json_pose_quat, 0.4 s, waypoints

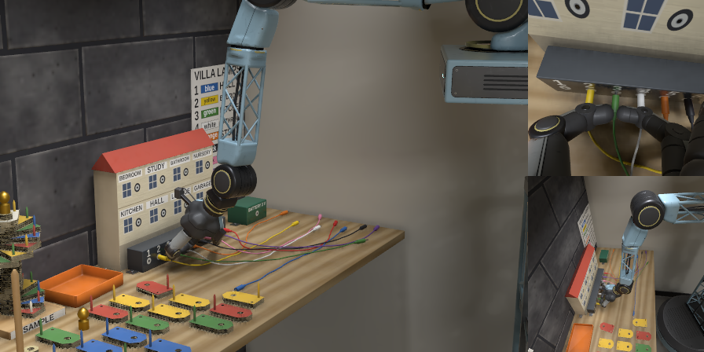R 799 -150 28, 59 -26 -77, -34 -94 5, 3, tips 0 -15 158, 30 126 156, 0 11 160, -30 129 153. Base. Camera 234 1792 709, 17 -96 -23, -98 -17 0
{"arm": {"position": [0.799, -0.150, 0.028], "rotation": [0.084, 0.928, -0.154, 0.330], "gripper": 0.003, "thumb": [0.000, -0.015, 0.158], "index": [0.030, 0.126, 0.156], "middle": [0.000, 0.011, 0.160], "ring": [-0.030, 0.129, 0.153]}, "base": [0.000, 0.000, 0.000]}

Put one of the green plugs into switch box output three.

{"arm": {"position": [0.811, -0.156, 0.028], "rotation": [0.086, 0.927, -0.155, 0.331], "gripper": 0.000, "thumb": [0.000, 0.002, 0.147], "index": [0.030, 0.128, 0.154], "middle": [0.000, -0.015, 0.141], "ring": [-0.030, 0.127, 0.155]}}
